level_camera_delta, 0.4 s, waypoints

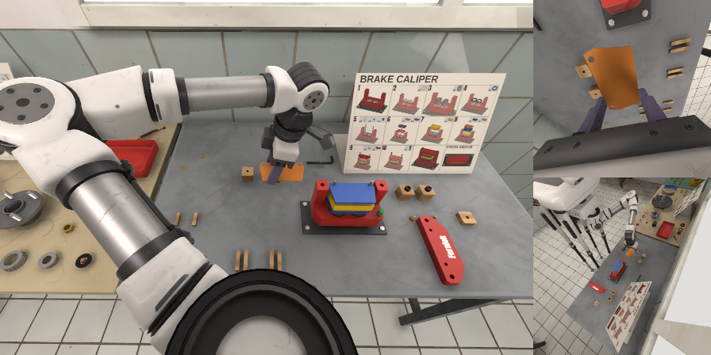R 13 441 372, -24 97 0, 0 0 -100, 57. Base. Head -3 52. Camera 605, 0 79 62, 100 0 0

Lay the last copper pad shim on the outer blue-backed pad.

R620489473500500500489 B500500500
